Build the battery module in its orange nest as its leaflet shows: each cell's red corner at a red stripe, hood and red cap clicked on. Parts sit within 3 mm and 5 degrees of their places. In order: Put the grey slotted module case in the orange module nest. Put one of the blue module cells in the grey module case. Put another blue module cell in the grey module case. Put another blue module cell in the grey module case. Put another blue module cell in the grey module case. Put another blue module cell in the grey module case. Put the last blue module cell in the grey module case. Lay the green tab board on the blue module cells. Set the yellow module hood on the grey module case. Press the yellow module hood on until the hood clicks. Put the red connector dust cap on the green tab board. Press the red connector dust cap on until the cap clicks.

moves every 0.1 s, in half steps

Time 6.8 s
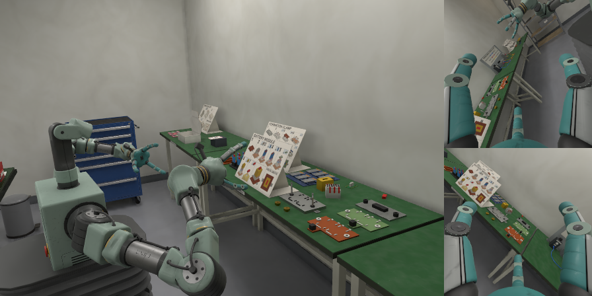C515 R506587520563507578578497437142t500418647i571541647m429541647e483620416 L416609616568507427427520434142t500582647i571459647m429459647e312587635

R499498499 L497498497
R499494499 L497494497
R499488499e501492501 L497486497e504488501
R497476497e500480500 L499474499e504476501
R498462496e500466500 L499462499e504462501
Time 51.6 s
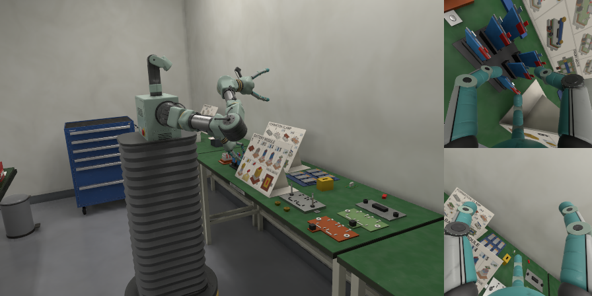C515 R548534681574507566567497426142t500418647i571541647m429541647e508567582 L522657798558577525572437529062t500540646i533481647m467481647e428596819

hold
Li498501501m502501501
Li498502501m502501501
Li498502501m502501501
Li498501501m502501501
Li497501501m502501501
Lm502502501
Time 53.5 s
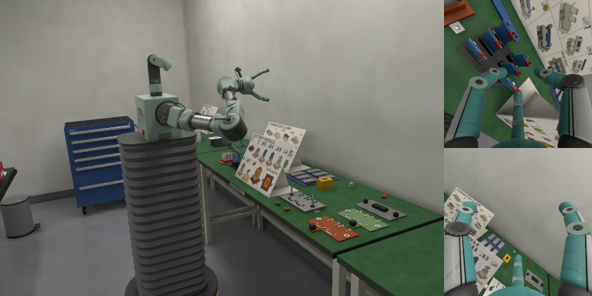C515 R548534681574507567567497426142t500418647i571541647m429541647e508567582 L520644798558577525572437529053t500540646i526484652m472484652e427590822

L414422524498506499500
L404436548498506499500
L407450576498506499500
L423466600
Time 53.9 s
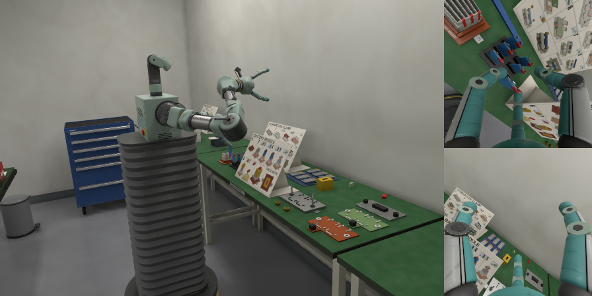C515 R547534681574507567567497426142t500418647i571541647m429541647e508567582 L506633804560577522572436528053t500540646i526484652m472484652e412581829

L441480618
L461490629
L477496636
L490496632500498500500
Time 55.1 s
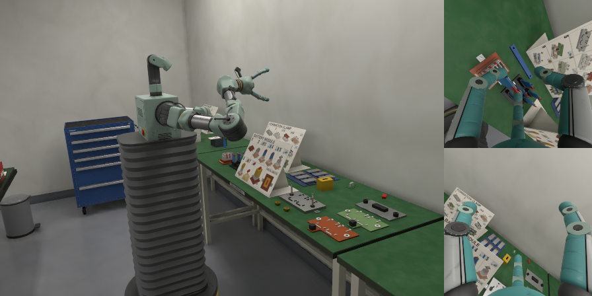C515 R548534681574507567567497426142t500418647i571541647m429541647e508567582 L499630846559577523571436530053t500540646i526484652m472484652e394573832

hold
hold
hold
L498498495
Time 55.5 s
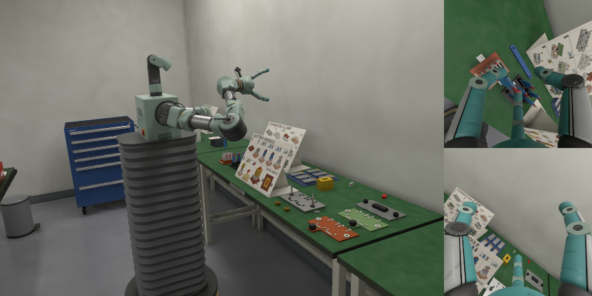C515 R548534681574507566567497426142t500418647i571541647m429541647e508567582 L499630846559577523571436530053t500540646i526484652m472484652e394573832

hold
hold
hold
hold
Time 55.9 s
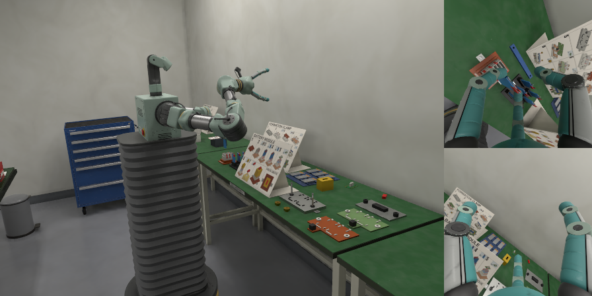C515 R548534681574507566567497426142t500418647i571541647m429541647e508567582 L499630845559577523571436530053t500540646i526484652m472484652e394573832

L499504502504498502500
L500514504507496503500
L501524498515496506500
L505530489518498508500
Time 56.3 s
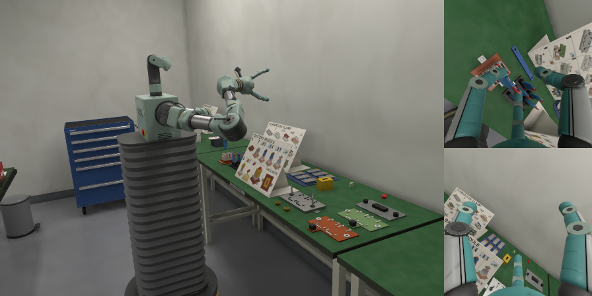C515 R548534681574507566567497426142t500418647i571541647m429541647e508567582 L499633846558577527572436529053t500540646i526484652m472484652e395574832

L506532481522500509500
L507530479522500509500
L505522483518500508500
L504516484516500504500
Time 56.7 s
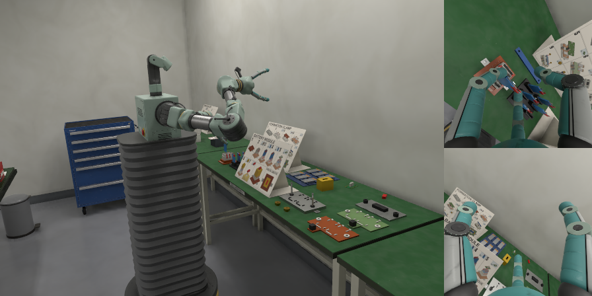C515 R548534681574507566567497426142t500418647i571541647m429541647e508567582 L500638844554576536575437521053t500540646i526484652m472484652e400578831

hold
hold
hold
hold
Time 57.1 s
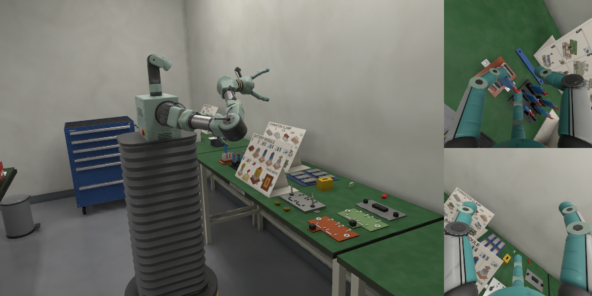C515 R548534681574507567567497426142t500418647i571541647m429541647e508567582 L501639843553575539576437519053t500540646i526484652m472484652e401579831

L496500498
L496506498500498500500
L496510498
L497512497
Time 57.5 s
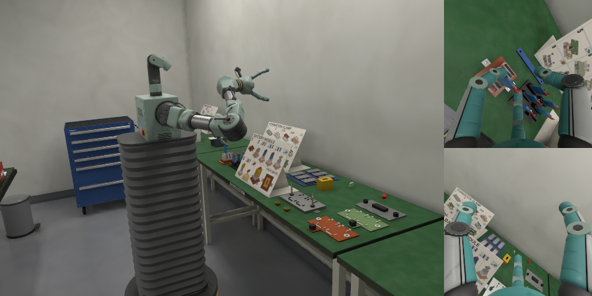C515 R548534681574507566567497426142t500418647i571541647m429541647e508567582 L500640843553575539575437519053t500540646i526484652m472484652e401580831

L501508492
L504502486
L502500490494500498500
L498500499489500495500
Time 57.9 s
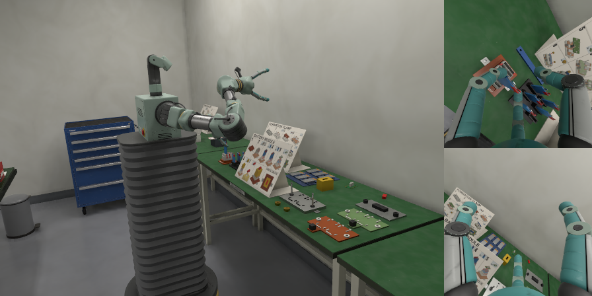C515 R548534681574507566567497426142t500418647i571541647m429541647e508567582 L501642842553575539575437519053t500540646i526484651m472484652e402580830

L490502513480500491500
L487504521474500489500
L485506524476500490500
L488506523480500491500
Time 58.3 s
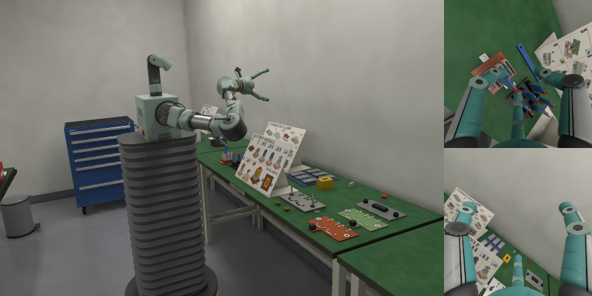C515 R548534681574507567567497426142t500418647i571541647m429541647e508567582 L500643844556577530572437527053t500540646i526485651m472483652e398579831

hold
hold
hold
L498496499
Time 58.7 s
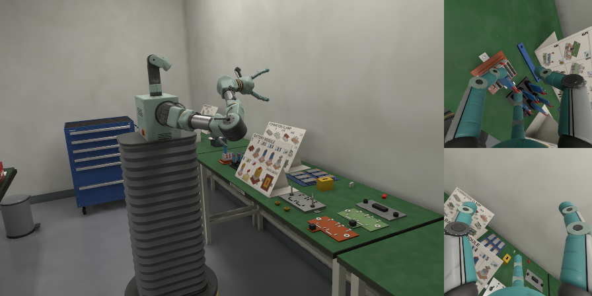C515 R548534681574507566567497426142t500418647i571541647m429541647e508567582 L499644846558577526571437531053t500540646i526484651m472484652e397579831

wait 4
L498496499
hold
hold
L498510499
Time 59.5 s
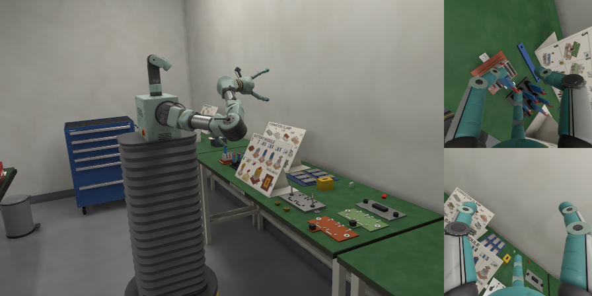C515 R548534681574507566567497426142t500418647i571541647m429541647e508567582 L499644846558577526571437531053t500540646i526484651m471484652e397579831

L498524499
L498542499
L498550499
L496548498
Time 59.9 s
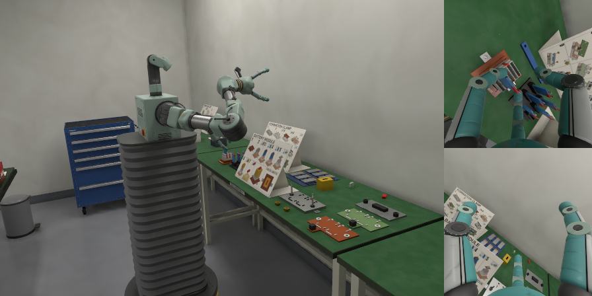C515 R548534681574507566567497426142t500418647i571541647m429541647e508567582 L499649846558577526571437531053t500540646i526484651m471484652e398581831

L496540498
L497524497e510508498
hold
hold
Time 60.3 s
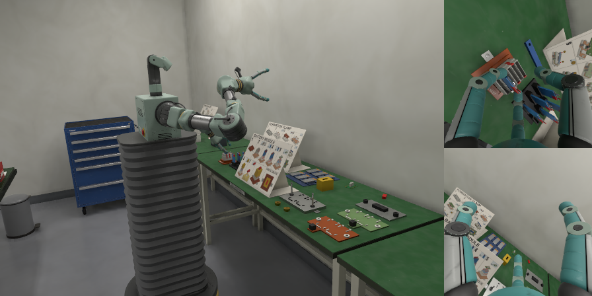C515 R548534681574507566567497426142t500418647i571541647m429541647e508567582 L499655846558577526571437531053t500540646i526484651m471484652e399583830

hold
hold
Li504498500m496497500
hold
Li504498500m495498500
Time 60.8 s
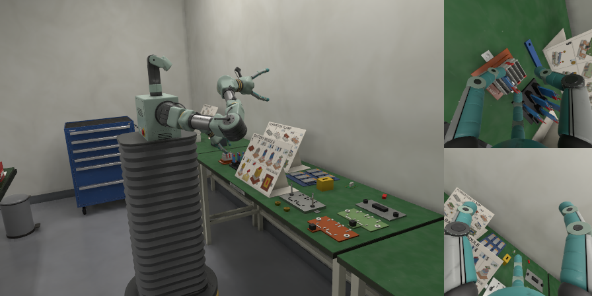C515 R548534681574507566567497426142t500418647i571541647m429541647e508567582 L499655846558577526571437531056t500540646i528483651m469482652e399583830

Li503498499
L498498499i503499499m497499499
Li503499499m498498499
Lm498498499
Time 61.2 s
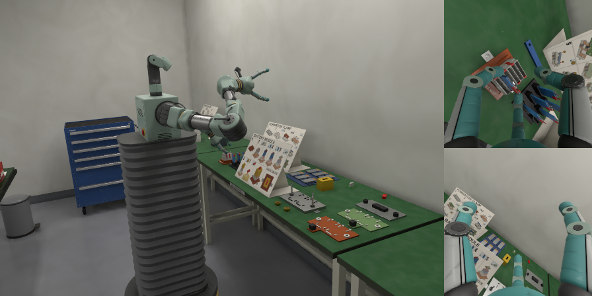C515 R548534681574507566567497426142t500418647i571541647m429541647e508567582 L499655846558577526571437531062t500540646i532481650m465480651e399583830

Li502499499m498498499
Li502499499m498499499
Li502499499m498499499
Li502499499m498499499
Li502499499m498499499
Li502499499
Lm500500499
L498488499i499501498m504502497
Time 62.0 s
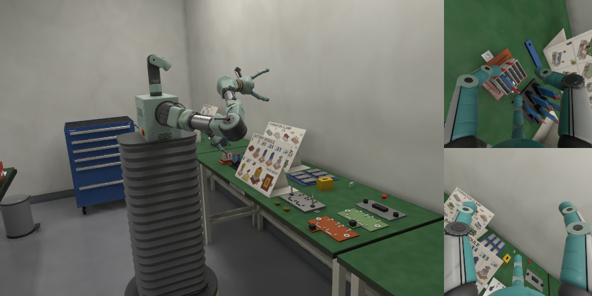C515 R548534681574507567567497426142t500418647i571541647m429541647e508567582 L499655846558577526571437531067t500540646i536479648m462478649e399583830

L498470499
L501450494
L505432483
L515430461
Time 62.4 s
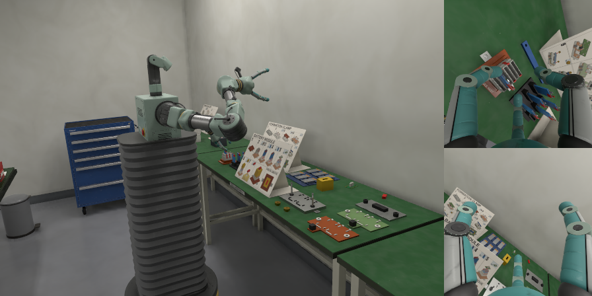C515 R548534681574507566567497426142t500418647i571541647m429541647e508567582 L499649845558577526571437531063t500540646i534481647m466480646e398580831

L527434431501500498500
L540452406
L549472390
L551494391
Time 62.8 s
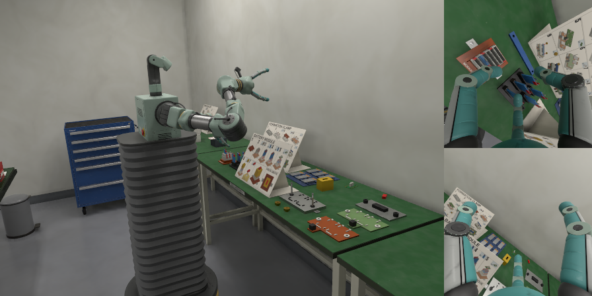C515 R547534681574507566567497426142t500418647i571541647m429541647e508567582 L504641835559577526571436531063t500540646i534481647m466480646e403580831

L546508402
L538516421
L529516441
L519512460
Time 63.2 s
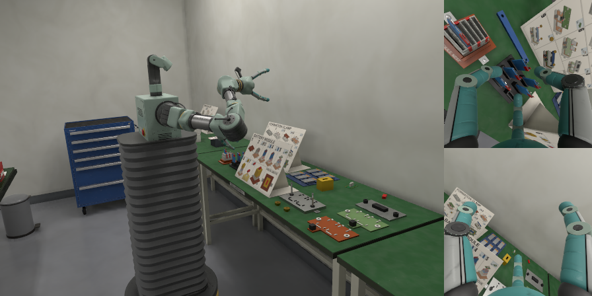C515 R548534681574507566567497426142t500418647i571541647m429541647e508567583 L511642820559577526570436531063t500540646i534481647m466480646e412585828

L509506478
hold
hold
hold
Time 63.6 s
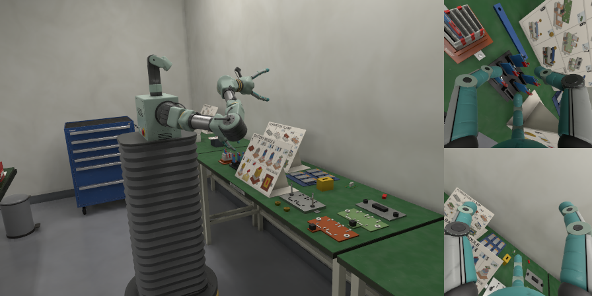C515 R548534681574507567567497426142t500418647i571541647m429541647e508567582 L513644816559577526570436531063t500540646i534481647m466480646e415586827

L504508502
L514520504
L523534508500502500500
L529542512
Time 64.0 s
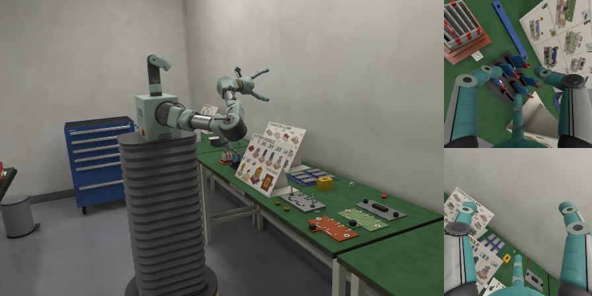C515 R548534681574507566567497426142t500418647i571541647m429541647e508567582 L515647816559577526571436531063t500540646i534481647m466480646e416588826

L532546516
L533544514
L528538512500500500500
L520528509
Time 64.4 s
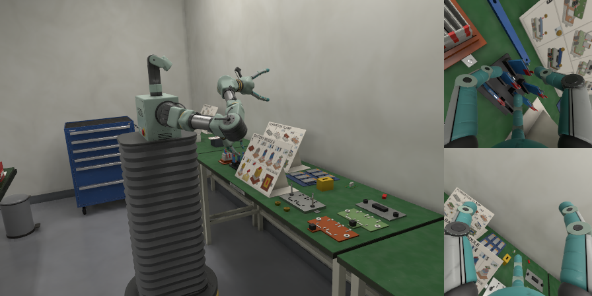C515 R548534681574507566567497426142t500418647i571541647m429541647e508567582 L522655819558577525571436530063t500540646i534481647m466480646e421591824

L511516505
hold
L500500500
hold
hold
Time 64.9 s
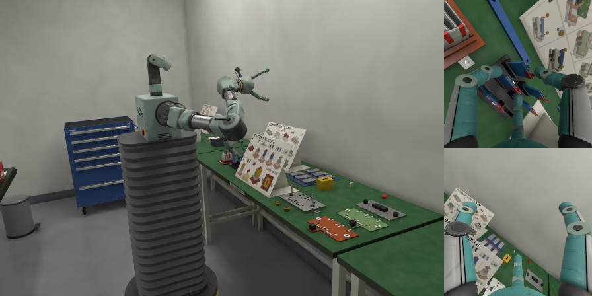C515 R548534681574507567567497426142t500418647i571541647m429541647e508567582 L523657819558577525571436530063t500540646i534481647m466480646e422593823

Li496502500m503502501
Li497501501m502502501
Lm502502501
Li498501501m502501501
Li498501501m503501501
Li498502501
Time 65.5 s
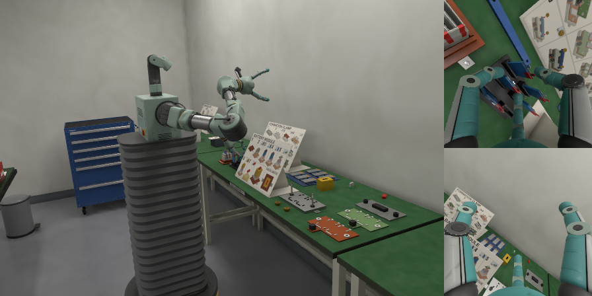C515 R548534681574507566567497426142t500418647i571541647m429541647e508567582 L523657819559577525571436530058t500540646i531482648m469482648e422593823

Li498502501m502501501
Li498501501m502502501
Li497501501m502502501
Lm502501501
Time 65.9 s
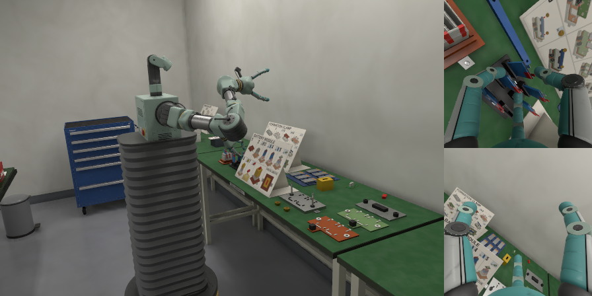C515 R548534681574507566567497426142t500418647i571541647m429541647e508567582 L523657819559577525571436530055t500540646i529484649m471484649e422593823

Li497501501m503501501
hold
Li497501501
Lm503501501
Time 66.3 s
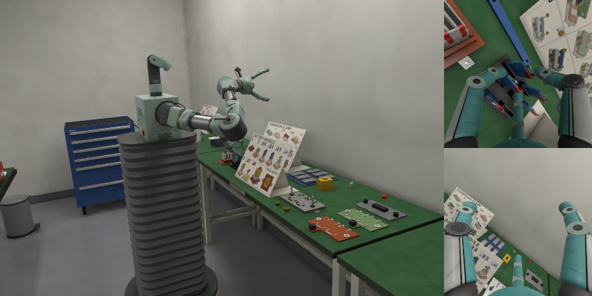C515 R548534681574507567567497426142t500418647i571541647m429541647e508567582 L523657819559577525571436530053t500540646i528484651m473485650e422593823

L498488499
L498472499i496500500
L498454499
L498438499
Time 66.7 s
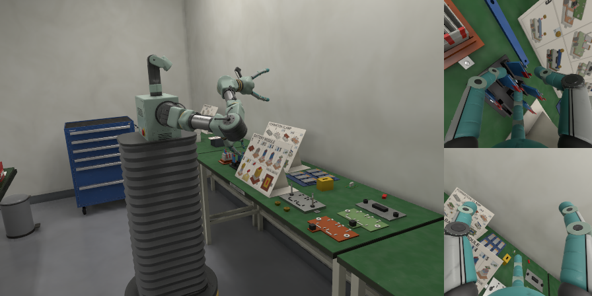C515 R548534681574507566567497426142t500418647i571541647m429541647e508567582 L523654819559577525571436530053t500540646i527484651m472485652e422591824

L495428507
L489420517
L476422542
L462430569
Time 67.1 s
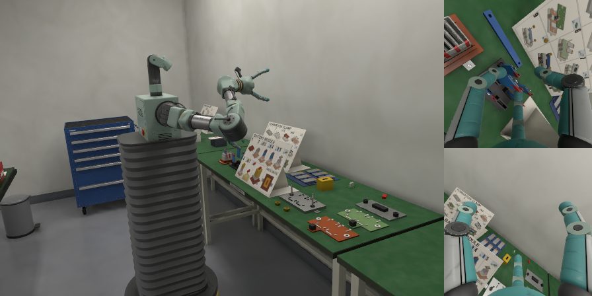C515 R548534681574507567567497426142t500418647i571541647m429541647e508567582 L521642822559577525571436530053t500540646i527484651m472485652e420585826

L448442591
L440454601
L435462596
L435470586
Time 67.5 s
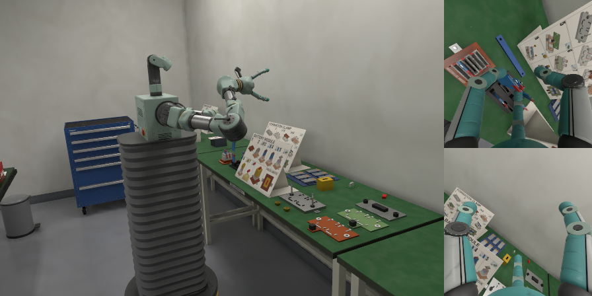C515 R548534681574507567567497426142t500418647i571541647m429541647e508567582 L513634837559577525571436530053t500540646i527484651m472485652e409578830

L443476567
L453482550
L468486530
L482492516
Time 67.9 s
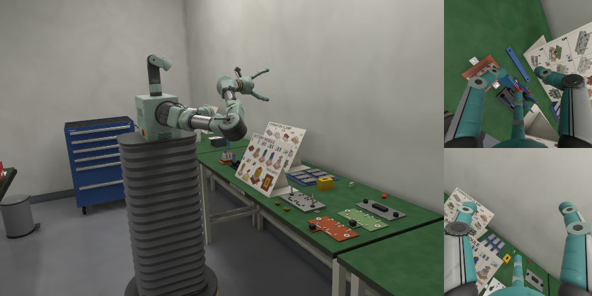C515 R547534681574507566567497426142t500418647i571541647m429541647e508567582 L505631847559577525571436530053t500540646i527484651m472485652e400575832

hold
hold
hold
hold
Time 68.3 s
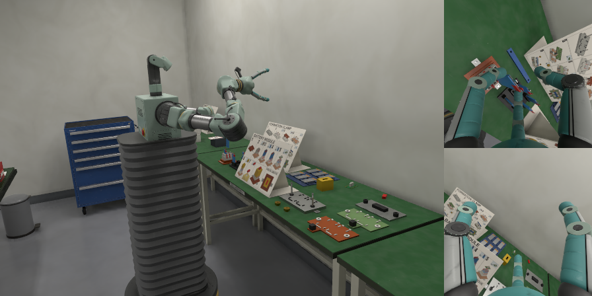C515 R548534681574507566567497426142t500418647i571541647m429541647e508567582 L504631848559577525571436530053t500540646i527484651m472485652e400574832

L496504500504502502500
L494514499506502501500
L496524494514502504500
L501530487517502507500
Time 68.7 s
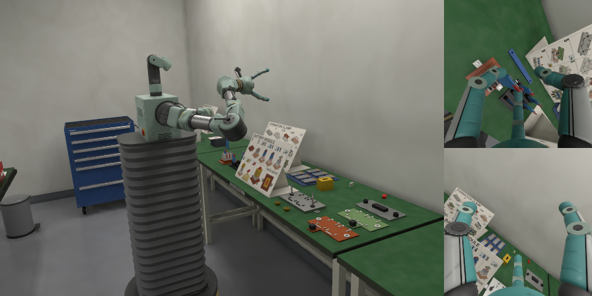C515 R547534681574507567567497426142t500418647i571541647m429541647e508567582 L504633848558577527572436527053t500540646i527484651m472485652e400575832

L506530481522500509500
L507528479522500509500
L506522481518500508500
L504516486515500506500
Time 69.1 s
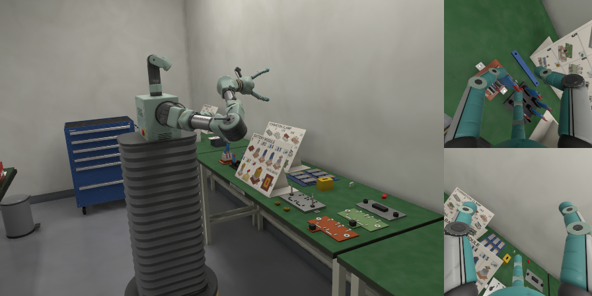C515 R548534681574507566567497426142t500418647i571541647m429541647e508567582 L505638846554576536575437520053t500540646i527484651m472485652e404579831

L501508492
hold
hold
hold
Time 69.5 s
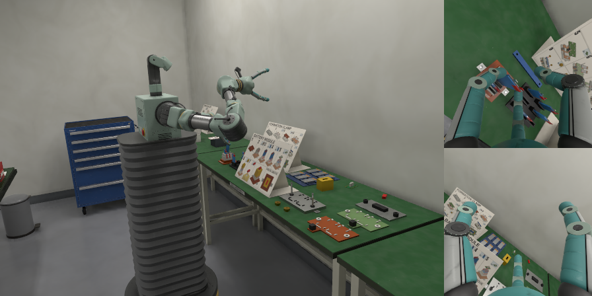C515 R548534681574507567567497426142t500418647i571541647m429541647e508567582 L505640845553575539576438517053t500540646i527484651m472485652e405580830

L501502498
L501508498
L502512496
L500512496
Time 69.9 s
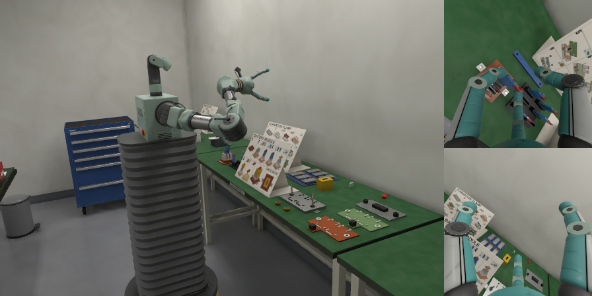C515 R548534681574507566567497426142t500418647i571541647m429541647e508567582 L505641845553575539576437517053t500540646i527484651m472485652e406580830

L502508490
L504504486498500499500
L501500492494500498500
L497498501489500495500
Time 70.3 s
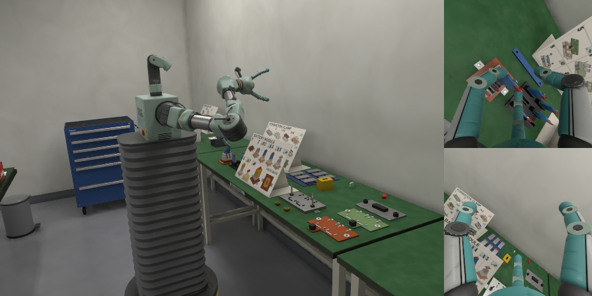C515 R548534681574507566567497426142t500418647i571541647m429541647e508567582 L506643843553576538576437518053t500540646i527484651m472484652e406581830

L492500514482500492500
L487504521474500489500
L486506522475500487500
L488506523481500490500
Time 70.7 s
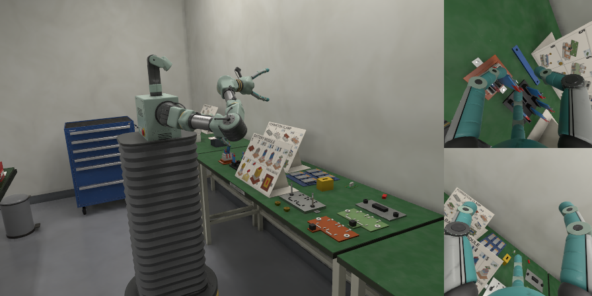C515 R548534681574507567567497426142t500418647i571541647m429541647e508567582 L505644846557577529573436526053t500540646i527484651m472484652e403580831

L492504514
hold
hold
hold
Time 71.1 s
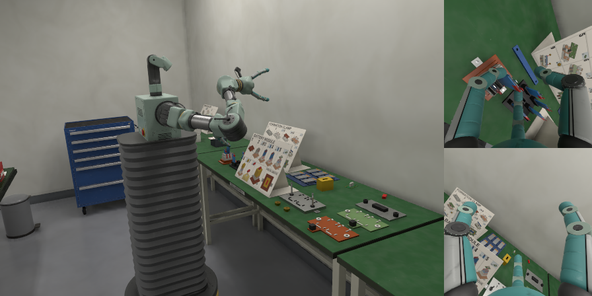C515 R548534681574507566567497426142t500418647i571541647m429541647e508567582 L504644848559577525571436529053t500540646i527484651m472485652e401580831

hold
hold
L496510498501500498500
L494526498502500496500
L493542497502500494500
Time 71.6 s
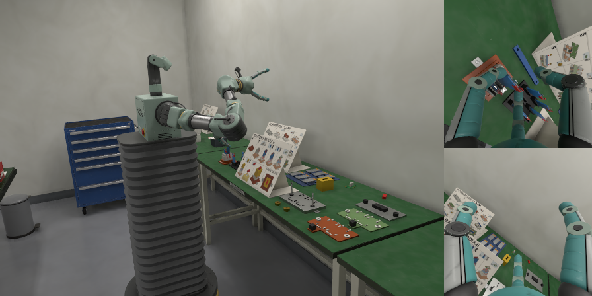C515 R548534681574507567567497426142t500418647i571541647m429541647e508567582 L504646848560576525571435529053t500540646i527484651m472485652e401581831

L493550495503500493500
L493548495503500493500
L495538496503500493500
L495522496
